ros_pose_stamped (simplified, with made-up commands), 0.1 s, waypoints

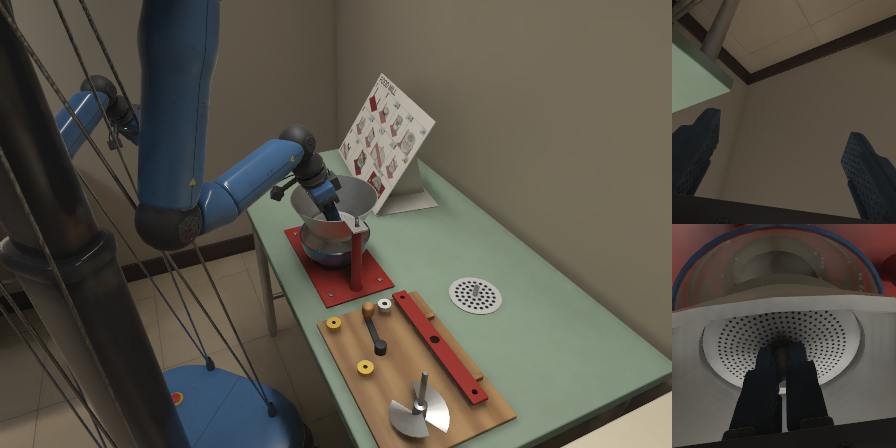R 312 -309 118, 24 -24 -94, 71 70 0, 11. L 396 270 186, 56 4 -83, -6 100 0, 94. Base. Camera -483 -642 721, 75 31 -58, 37 -93 -2
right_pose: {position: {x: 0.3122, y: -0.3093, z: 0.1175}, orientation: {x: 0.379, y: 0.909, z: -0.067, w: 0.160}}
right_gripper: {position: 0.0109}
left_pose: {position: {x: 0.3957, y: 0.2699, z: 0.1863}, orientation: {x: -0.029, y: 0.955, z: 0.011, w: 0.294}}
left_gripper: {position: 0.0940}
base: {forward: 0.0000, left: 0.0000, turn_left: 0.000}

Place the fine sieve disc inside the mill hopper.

right_pose: {position: {x: 0.3121, y: -0.3092, z: 0.1175}, orientation: {x: 0.380, y: 0.909, z: -0.065, w: 0.160}}
right_gripper: {position: 0.0299}
left_pose: {position: {x: 0.3958, y: 0.2693, z: 0.1862}, orientation: {x: -0.029, y: 0.955, z: 0.011, w: 0.294}}
base: {forward: 0.0004, left: -0.0001, turn_left: 0.000}
